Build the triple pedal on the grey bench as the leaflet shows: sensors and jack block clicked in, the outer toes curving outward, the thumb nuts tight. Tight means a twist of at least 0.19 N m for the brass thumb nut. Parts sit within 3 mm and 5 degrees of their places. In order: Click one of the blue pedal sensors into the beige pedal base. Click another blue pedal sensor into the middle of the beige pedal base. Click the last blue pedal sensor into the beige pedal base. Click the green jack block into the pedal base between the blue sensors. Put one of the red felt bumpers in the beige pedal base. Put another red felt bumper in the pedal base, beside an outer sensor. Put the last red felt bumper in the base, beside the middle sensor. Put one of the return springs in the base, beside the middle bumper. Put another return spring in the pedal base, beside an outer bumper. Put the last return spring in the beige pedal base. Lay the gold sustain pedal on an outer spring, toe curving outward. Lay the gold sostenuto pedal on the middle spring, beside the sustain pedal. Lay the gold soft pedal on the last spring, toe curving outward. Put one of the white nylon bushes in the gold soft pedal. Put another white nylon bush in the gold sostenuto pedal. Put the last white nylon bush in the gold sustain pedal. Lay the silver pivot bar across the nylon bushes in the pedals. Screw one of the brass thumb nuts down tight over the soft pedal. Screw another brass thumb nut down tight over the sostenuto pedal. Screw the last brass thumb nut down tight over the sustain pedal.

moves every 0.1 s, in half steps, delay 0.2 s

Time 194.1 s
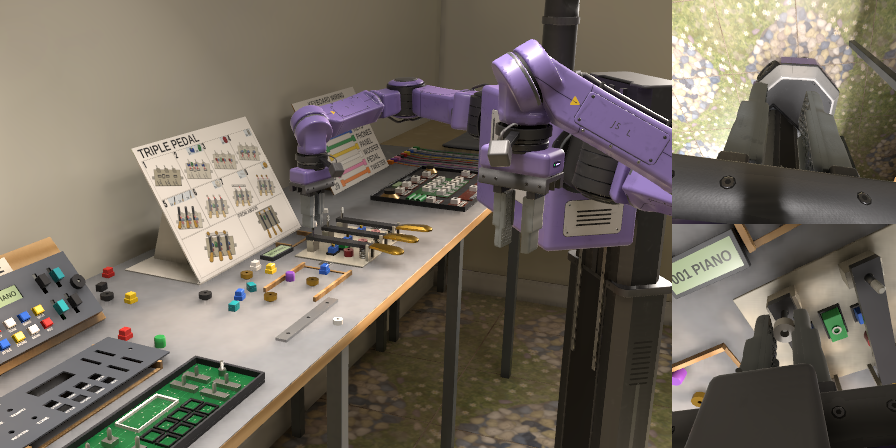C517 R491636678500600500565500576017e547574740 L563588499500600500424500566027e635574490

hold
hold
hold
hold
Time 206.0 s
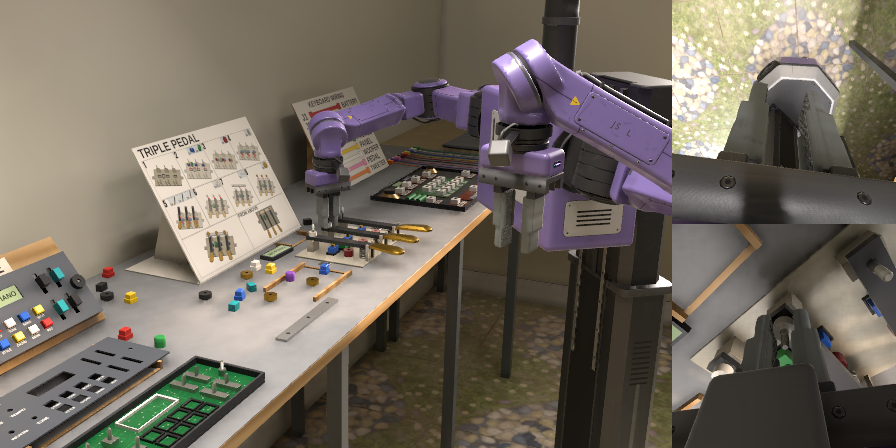C517 R499641694499600501583500556016e563576748 L563588499500600500424500566027e635574490

R500500500
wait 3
R500500500500500500510
R500500500500500500507
hold
hold
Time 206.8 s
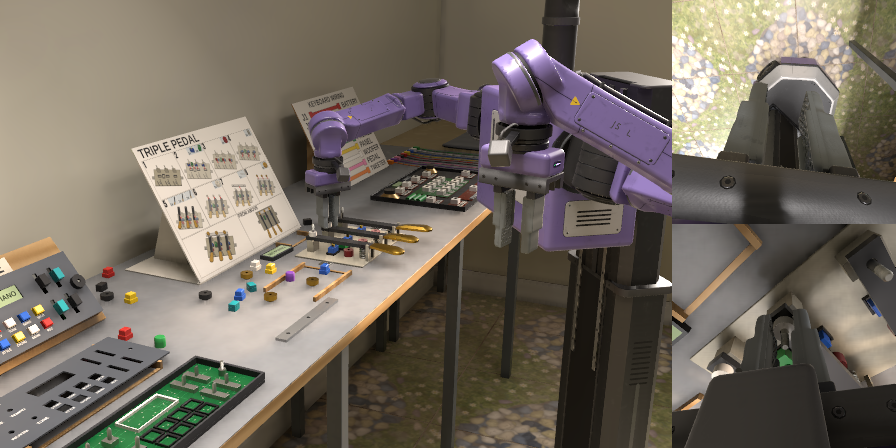C517 R499641694500600501583500556020e563576748 L563588499500600500424500566027e635574490

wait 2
R500482500
R500464504500500500509
R500452516
R498454532500504500500
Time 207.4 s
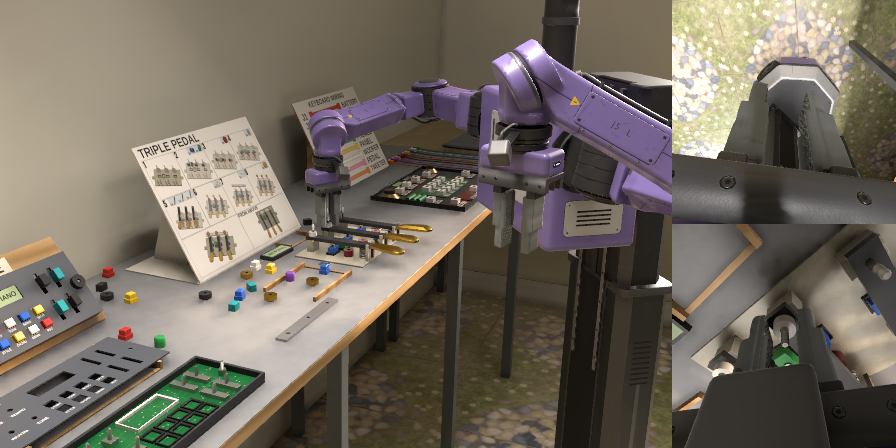C517 R499639695500600501583500556032e563576748 L563588499500600500424500566027e635574490

R498464554500510500500
R495476576500516498500
R494488602500524498500
R491494626500532500500
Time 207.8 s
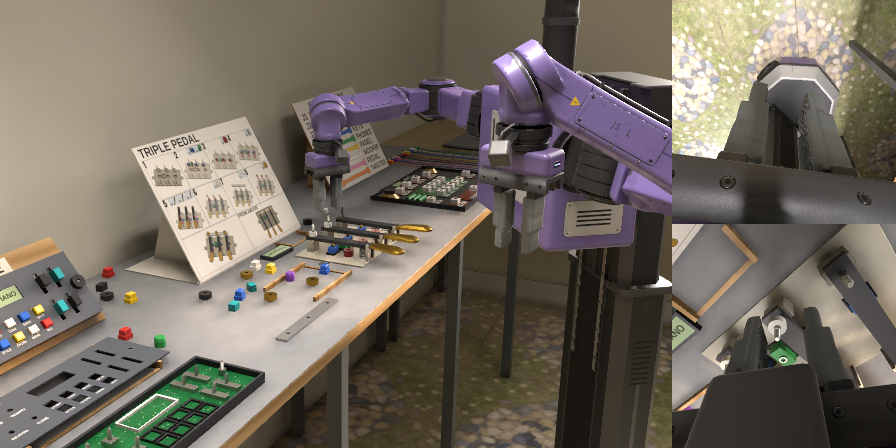C517 R499632701499600500585500553032e567575749 L563588499500600500424500566027e635574490

R493498642500538500500
R492500650500542500500
R492502650502542500500
R491504644502540500500
